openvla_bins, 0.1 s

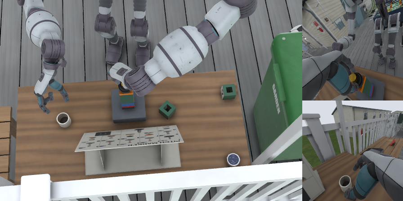R -417 17 1815, 35 74 58, -82 54 -20, 48, tips 22 11 154, 21 105 154, 9 54 93. L -104 -71 1654, 3 36 93, 78 57 -25, 36, tips 21 -29 153, 34 -86 154, 9 -86 154. Camera 1804, -1 -36 -93

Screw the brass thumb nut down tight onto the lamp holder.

128 128 128 128 128 128 104 128 128 128 128 128 128 128 128 128 128 128 128 127 116 95 78 128 128 128 128 128 128 128 128 128
